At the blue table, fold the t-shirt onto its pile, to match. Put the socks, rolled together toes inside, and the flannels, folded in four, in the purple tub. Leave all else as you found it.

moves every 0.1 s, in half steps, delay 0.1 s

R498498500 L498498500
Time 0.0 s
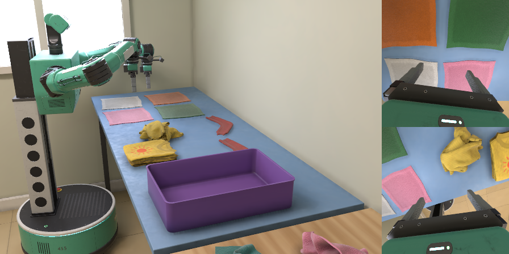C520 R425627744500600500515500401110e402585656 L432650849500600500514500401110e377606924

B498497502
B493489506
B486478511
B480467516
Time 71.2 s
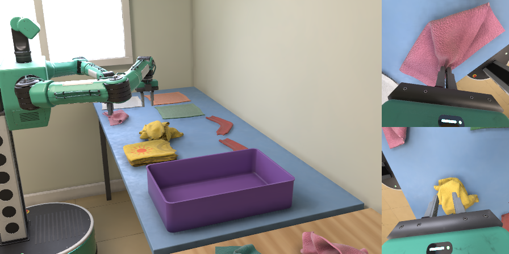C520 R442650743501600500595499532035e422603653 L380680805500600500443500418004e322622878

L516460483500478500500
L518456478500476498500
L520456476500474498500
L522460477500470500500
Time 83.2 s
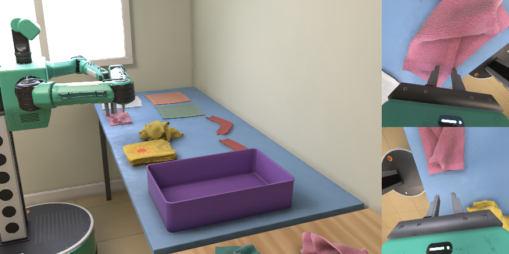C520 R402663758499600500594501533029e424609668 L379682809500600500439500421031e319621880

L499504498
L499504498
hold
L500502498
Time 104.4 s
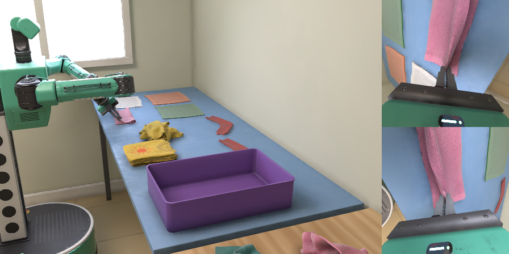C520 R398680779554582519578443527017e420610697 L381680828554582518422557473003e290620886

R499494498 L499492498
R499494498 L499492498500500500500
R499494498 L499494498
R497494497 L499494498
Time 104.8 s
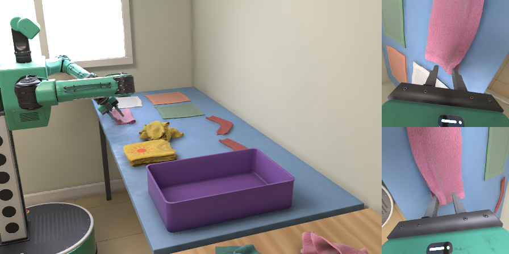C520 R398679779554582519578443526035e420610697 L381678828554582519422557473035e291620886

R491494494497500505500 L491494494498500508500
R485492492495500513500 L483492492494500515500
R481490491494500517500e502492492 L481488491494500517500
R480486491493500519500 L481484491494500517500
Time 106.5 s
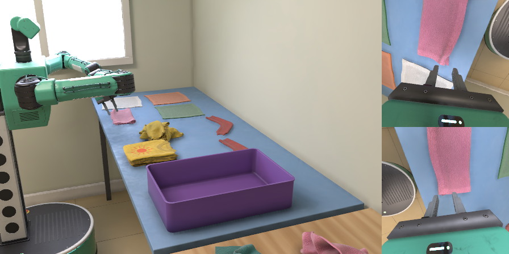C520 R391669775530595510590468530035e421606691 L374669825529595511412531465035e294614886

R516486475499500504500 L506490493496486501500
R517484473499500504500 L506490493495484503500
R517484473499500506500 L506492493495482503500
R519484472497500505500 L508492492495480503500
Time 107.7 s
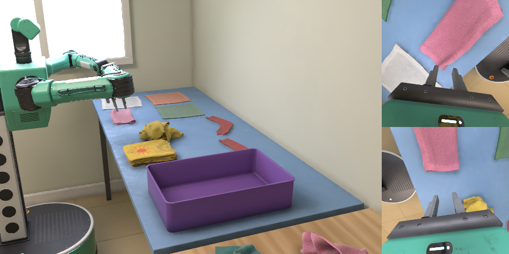C520 R407659757518598506593481532035e423603666 L380665820516598507437516424035e308612884

R531484473498500508500e498496467 L514498483491472504504
R531486473497500505500 L514498483493472504500
R533484475499500506500 L516496483495470503510
R534486477499500506500 L517502481495468505500
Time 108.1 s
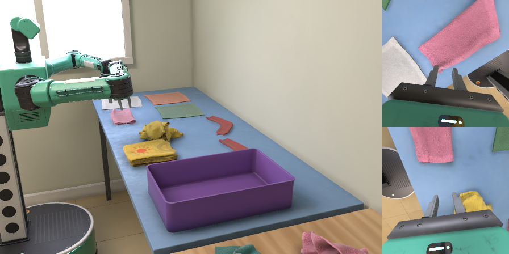C520 R414655752512599504594487532035e423602659 L384665816512599504455509411035e314613882

R538486478499500506500 L520502478497468505516
R540486481499500506500 L522504477497470503500
R539486483497500505500 L520506476497470503506
R539486485497500503500 L520508476497470505500
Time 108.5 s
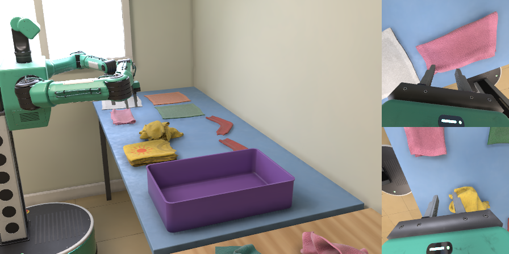C520 R423653748508600503594492532035e422602654 L389667812507600504477505403057e322614879

R537488484499500504500 L520508476495470505505
R536490486499500504500 L518508478495470503500
R534490488499500506500 L515508479497472503505
R529492489499500506500 L514510483497474503500
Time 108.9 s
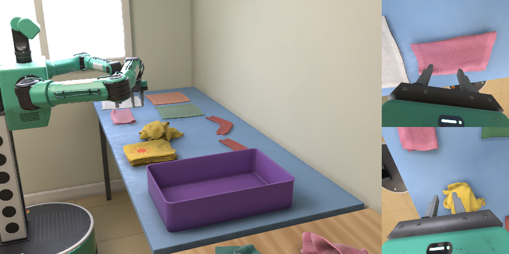C520 R431651745504600502594496533035e422602653 L393669807503600502499502400067e329616875

R526494488497500503500 L512510486497474503505
R521496491497500503500 L507510487497476503500
R516496492 L506508491497478503500
R514498493 L506510493498484501500
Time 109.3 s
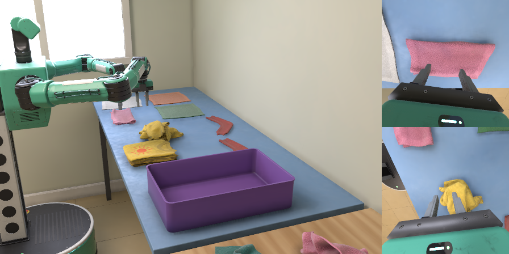C520 R436650743501600500594499533035e422602652 L396671805500600500518500402072e333618873

R512498493500500500500 L504512493500490500500
R510498494 L501514494500494498500
R508498494 L499514496500494500500
R505498495 L499514498500494500500e502502499
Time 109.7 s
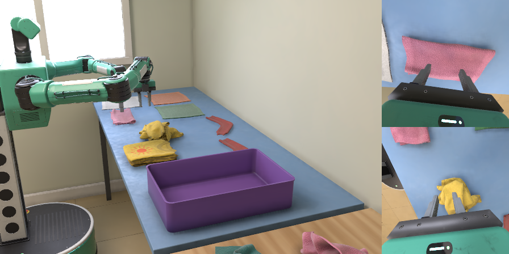C520 R439650742500600500594500533035e422603651 L396675803499600499524500403072e334620873

R503498497 L500512498
R501498496
L498500500500498500500
R498498500 L498498500
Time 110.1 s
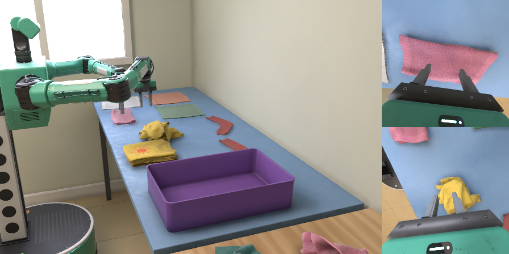C520 R440650741501600500595499533035e422602651 L397676803500600500526500403072e334620873

hold
hold
hold
L499510498
L500522498
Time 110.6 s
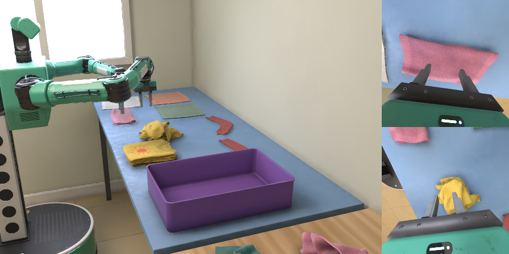C520 R440650741501600500595499533035e422602651 L397677803500600500526500404072e334620873

L500526498
L498524500
L498514500
hold
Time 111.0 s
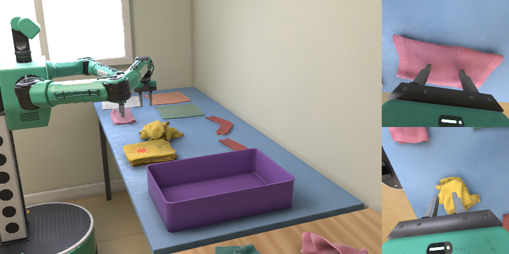C520 R440650741501600500594499533035e422602651 L397682803499600500526500404072e334623872

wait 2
L499500498
L498504500
L498504500
L498504500
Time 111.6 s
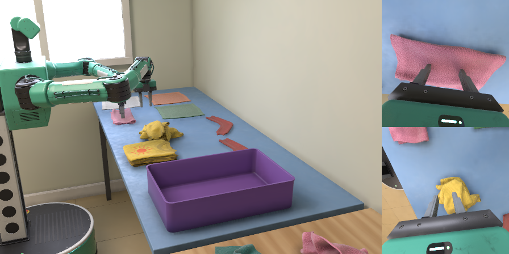C520 R440650741501600500594499533035e422602651 L397683803500600499526500404072e334623872

L498504500
L498506500500500500490
L498506500500500500490
L498504500500500500490
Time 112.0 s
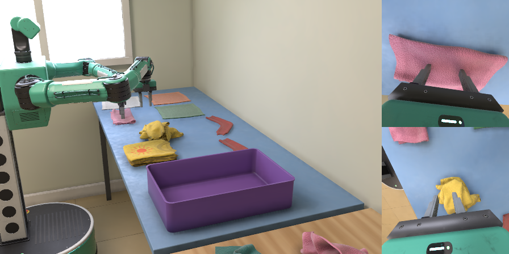C520 R440650741501600500594499533035e422602651 L397684803500600499526499404063e334623872

hold
L498502500500500500492
L498504500
L498504500500500500492
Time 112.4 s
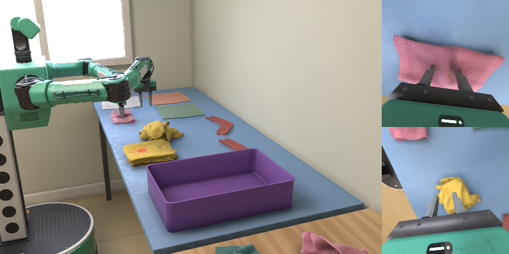C520 R440650741501600500594499533035e422602651 L397684803500600499526499404054e334624872

hold
L498504500500500500491
hold
L498504500500500500492
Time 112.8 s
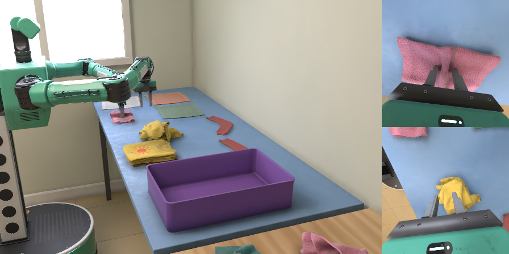C520 R440650741501600500594499533035e422602651 L397684803500600499526499404037e334624872

hold
L498504500500500500492
hold
L498504500502500500490
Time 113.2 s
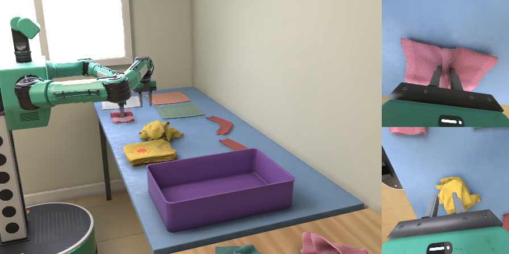C520 R440650741501600500594499533035e422602651 L397684803500600499526499404023e334624872

L498504500502500500490
L496506499500500500492
L496504501500500500492
L496506499500500502495
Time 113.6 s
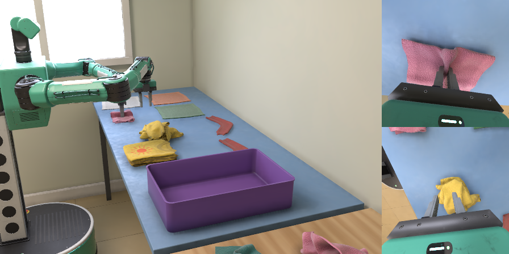C520 R440650741501600500594499533035e422602651 L397684803500600500526500404010e334623872

L498506500500500502495
L498504500500500500495
hold
hold
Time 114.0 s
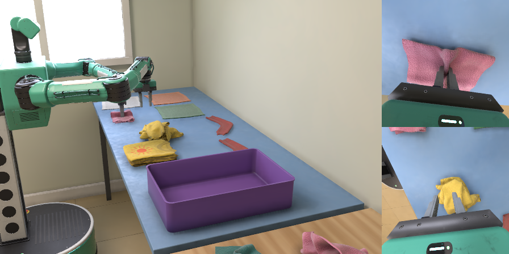C520 R440650741501600500594499533035e422602651 L397684803500600500527500404009e334623872

hold
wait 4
L498480500500502500500
L498462500500504500500
L498450501500504500500
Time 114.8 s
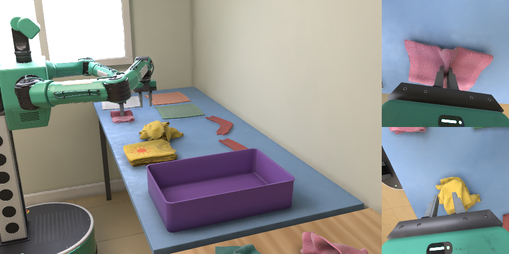C520 R440650742501600500594500533035e422602651 L397680803500600500526500403009e334622872

L498444501500504500500
L500446502500504500500
L501450504500506500500
L502460507500512502500
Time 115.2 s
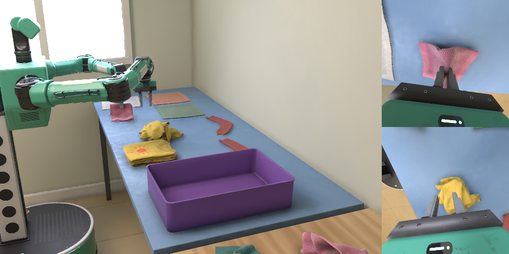C520 R440650741501600500594499533035e422602651 L397669804500600500523500403009e334617873

L502466507500520500500
L504472509500526500500
L505472514500530500500
L508474516500530500500e497482503
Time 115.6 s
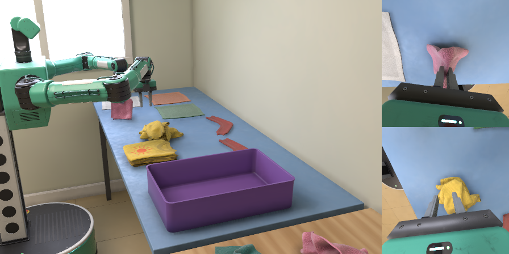C520 R440650741501600500594499533035e422602651 L398662807500600500505500400009e333614873

L510474519500532500500
L513476522500534500500
L515478522500534500500
L515484524500534500500
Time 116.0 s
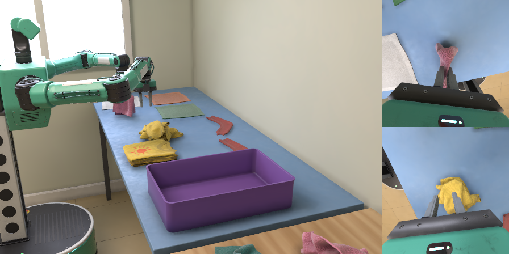C520 R440650741501600500595499533035e422603651 L402657811500600500481500402009e332611874

L515486524500534500500
L515490524500534500500
L515494522500534498500
L515496522503534497500
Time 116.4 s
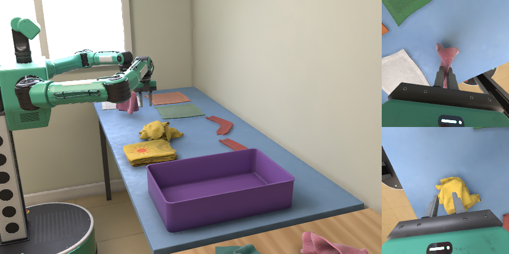C520 R440650741501600500594499533035e422603651 L405655817500600500457500410009e332611874

L516498520503534495500
L516498518503534495500
L516500518505534495500
L516500518505532495500e502494499
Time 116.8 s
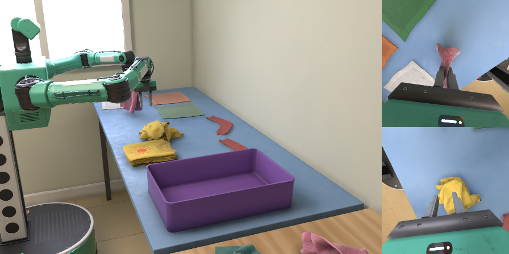C520 R440650742501600500594499533035e422603651 L409655821503600502436504423009e332611874

L516500518503532497500
L516500518503530497500
L515502516503528495500
L515500514503528495500
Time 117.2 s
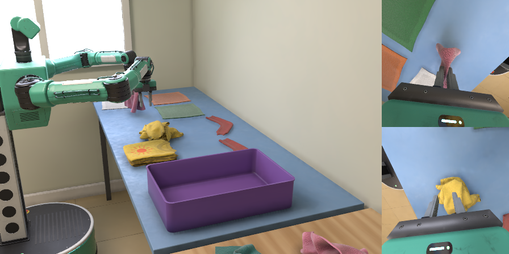C520 R440650742501600500594499533035e422602651 L413656826507600503421508439009e331611874

L515500514503526495500
L513502513503526497500
L512502511505524497500
L512502511503520497500
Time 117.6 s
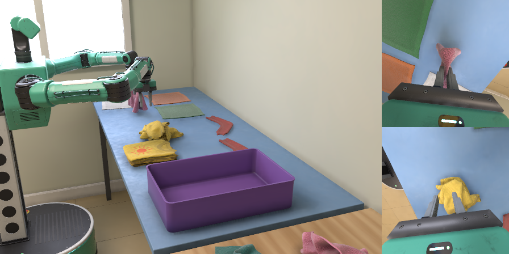C520 R440650742501600500594499533035e422602651 L416657829510599504411511455009e331611875

L512502509503520497500
L510502509503518497500
L509502506502516499500
hold
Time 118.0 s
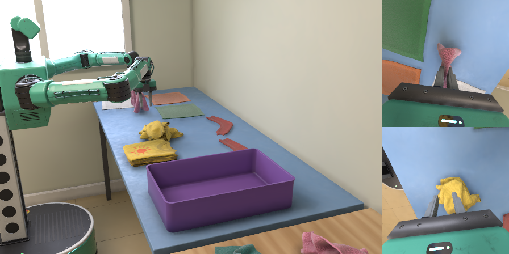C520 R440650742501600500594499533035e422602651 L419658831513599504406513467009e331612875

L500498500500504498500
hold
hold
hold
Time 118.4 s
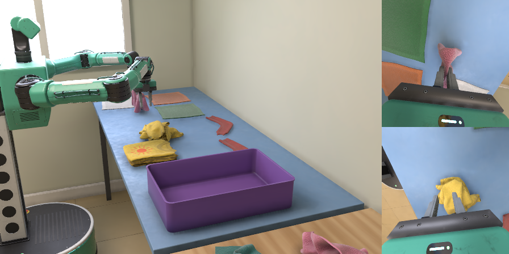C520 R440650742501600500594499533035e422602651 L419658831513599504406514468009e331612875

hold
hold
hold
hold
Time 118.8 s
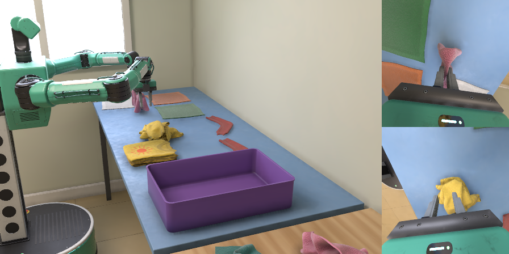C520 R440650742501600500594499533035e422602651 L419658831513599504406514468009e331612875

L496500499500502498500
L492500498503502495500
L491500496504500493500
L491502494502500490500
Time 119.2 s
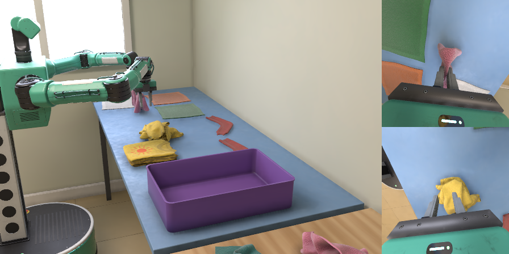C520 R440650742501600500594499533035e422602651 L418658831516599505407517468009e329612876

L491504496502500490500
L486504497504500491500
L484506496505502489500
L485506494505500487500e481498510
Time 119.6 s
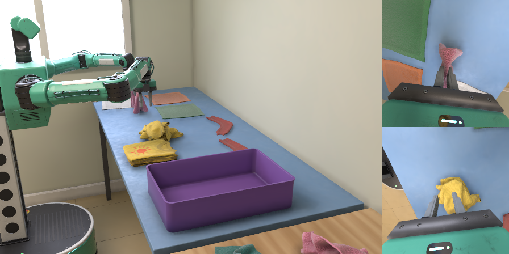C520 R440650742501600500594499533035e422602651 L416660830523597508408525469009e325614877

L482508496505500487500
L481508493505500487500
L479510493506500485500
L477512492506500485500
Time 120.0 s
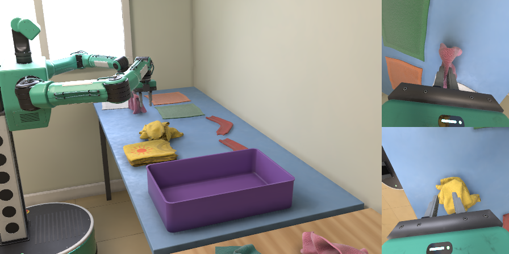C520 R440650742501600500594499533035e422603651 L412662829533594511411535470009e320614880

L475514494506500485500
L473514492506500485500
L471518491506500485500
L471518491505500487500
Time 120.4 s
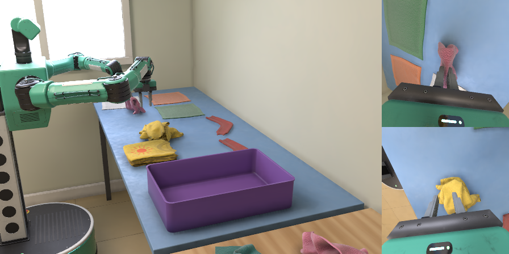C520 R440650742501600500594499533035e422603651 L406666828543589515416545471009e314617882

L481510495
L493502496501500496500
hold
hold
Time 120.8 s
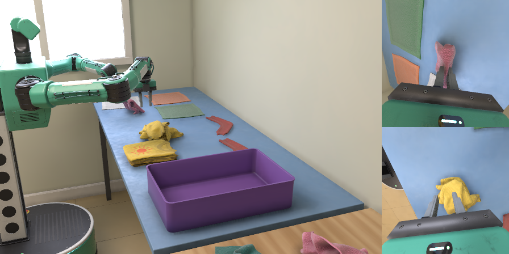C520 R440650742501600500595499533035e422603651 L404668827546588516417548472009e311618883

hold
hold
L486508497504500493500
L473518492505500487500
L467520490505500487500
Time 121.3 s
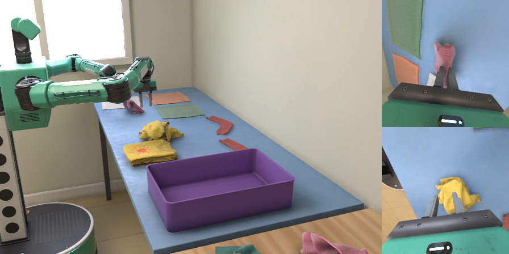C520 R440650742501600500594499533035e422603651 L401670826549585517419552472009e309619883

L467518490505500489500
L471518491502500490500
L474516490501500494500
L476514490501500494500
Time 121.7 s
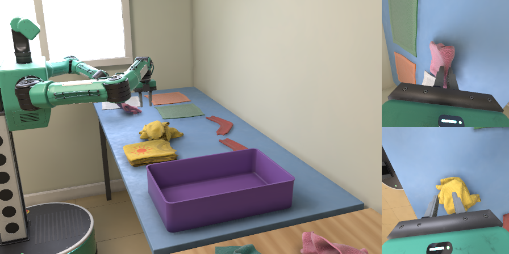C520 R440650742501600500595499533035e422603651 L395674824554582519423558473009e304622884

L476514490503500495500
L478512491503500495500
L481510491
L483508494501500496500
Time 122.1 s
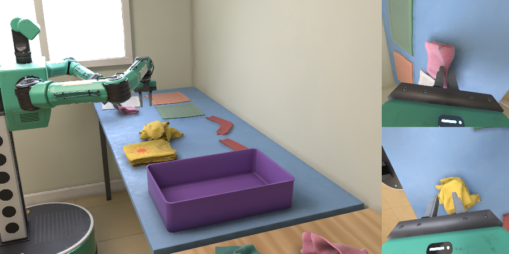C520 R440650742501600500594499533035e422603651 L390677823557580520424560474009e302624885

L483506494501500496500
L489504495
hold
hold
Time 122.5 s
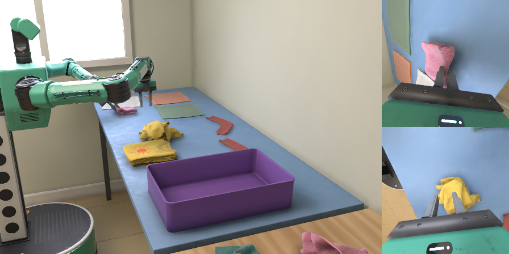C520 R440650742501600500594499533035e422603651 L388679822558579520425561474009e300625885

hold
L500496500500500500511
L500494500500500500531
L499492498
L499492498
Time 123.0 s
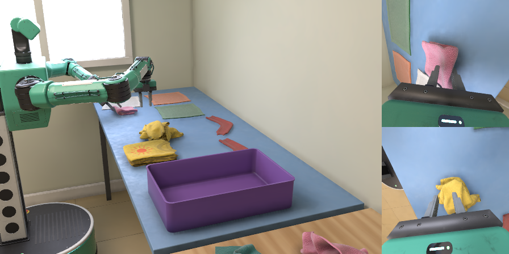C520 R440650742501600500594499533035e422603651 L388678822557579520425561474040e300625885

L499494498
L496494499
L489492495498500508500
L480490491494500517500
